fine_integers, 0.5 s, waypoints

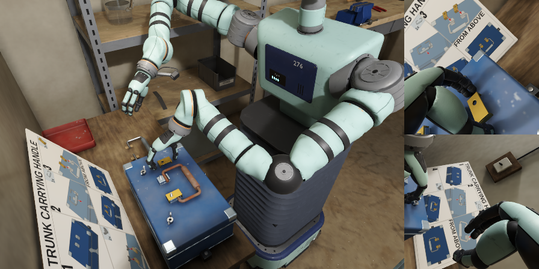R 538 -213 236, 42 3 -91, 74 57 36, 29, tips 13 19 105, 18 60 105, 3 60 105. L 519 -75 122, 0 0 -100, -100 7 0, 54, tips 12 -7 104, 20 -72 105, 5 -74 105. Base. Camera 729 442 690, -42 -63 -65, -82 57 -2
53767,-21292,23603,12656,24437,3158,2882,1298,1865,10470,1774,5973,10513,349,6040,10493,51913,-7463,12225,-21435,22932,1,5358,1240,-678,10448,1995,-7190,10490,550,-7403,10495,0,0,0

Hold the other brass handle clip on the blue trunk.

53770,-21299,23604,12653,24434,3149,2872,1312,1846,10472,1771,6012,10548,348,6042,10489,53081,-3718,16046,-21434,22934,-3,5265,1257,-676,10446,2009,-7204,10490,550,-7252,10494,5,9,2
